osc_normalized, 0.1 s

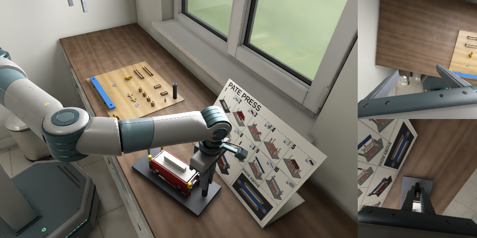R 333 -886 97, 0 0 -100, -100 -2 0, 18. L 676 256 292, 0 0 -100, 0 -100 0, 128. Base. Camera -72 -1119 795, 56 48 -68, 65 -76 0

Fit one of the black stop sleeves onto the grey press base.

[0.000, 0.000, -0.010, 0.000, 0.000, 0.000, 1.00, 0.000, 0.000, 0.000, 0.000, 0.000, 0.000, -1.00, 0.000, 0.000, 0.000]
